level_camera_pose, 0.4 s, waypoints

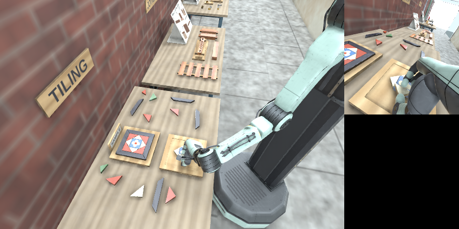R 54 853 499, -34 94 5, 13 -1 99, 10, tips 22 35 129, 24 74 131, 8 54 76, -13 52 68. Base. Camera 894, 0 74 68, 100 0 0
R514713375466594505513499599010t500500500i500500500m500500500r500500500 B500500500

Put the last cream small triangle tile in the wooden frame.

R514714373466594504512500599000t501506497i501494497
